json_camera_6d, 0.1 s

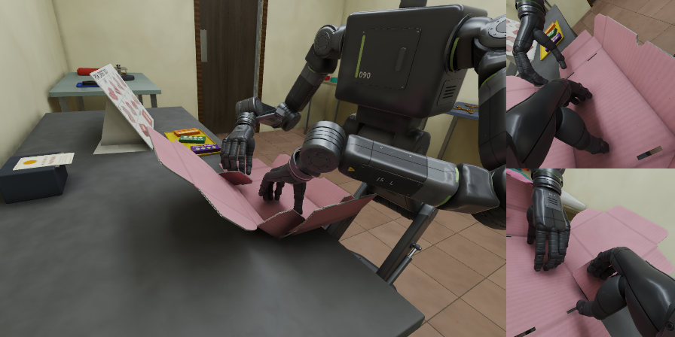R -24 5 704, 3 100 -1, -31 0 -95, 52, tips 15 13 124, 21 80 125, 4 80 125, -12 81 121, -28 83 109. L 79 92 623, -7 90 43, 43 42 -80, 84, tips 15 2 125, 21 -95 126, 4 -99 125, -12 -98 122, -27 -98 106. Base. Camera 1143, 5 -90 -43
{"right": {"position": [-0.024, 0.005, 0.704], "rotation": [0.951, -0.030, -0.309, -0.309, -0.005, -0.951], "gripper": 0.052, "thumb": [0.015, 0.013, 0.124], "index": [0.021, 0.080, 0.125], "middle": [0.004, 0.080, 0.125], "ring": [-0.012, 0.081, 0.121], "little": [-0.028, 0.083, 0.109]}, "left": {"position": [0.079, 0.092, 0.623], "rotation": [0.901, -0.132, 0.414, 0.430, 0.416, -0.801], "gripper": 0.084, "thumb": [0.015, 0.002, 0.125], "index": [0.021, -0.095, 0.126], "middle": [0.004, -0.099, 0.125], "ring": [-0.012, -0.098, 0.122], "little": [-0.027, -0.098, 0.106]}, "base": [0.000, 0.000, 0.000]}

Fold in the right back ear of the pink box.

{"right": {"position": [-0.034, -0.014, 0.731], "rotation": [0.969, -0.061, -0.241, -0.241, 0.008, -0.971], "gripper": 0.053, "thumb": [0.015, 0.013, 0.124], "index": [0.021, 0.081, 0.125], "middle": [0.004, 0.080, 0.125], "ring": [-0.012, 0.081, 0.121], "little": [-0.027, 0.083, 0.109]}, "left": {"position": [0.081, 0.100, 0.625], "rotation": [0.901, -0.140, 0.411, 0.431, 0.405, -0.806], "gripper": 0.082, "thumb": [0.015, 0.001, 0.126], "index": [0.021, -0.096, 0.126], "middle": [0.004, -0.097, 0.126], "ring": [-0.012, -0.098, 0.122], "little": [-0.028, -0.099, 0.105]}, "base": [0.000, 0.000, 0.000]}
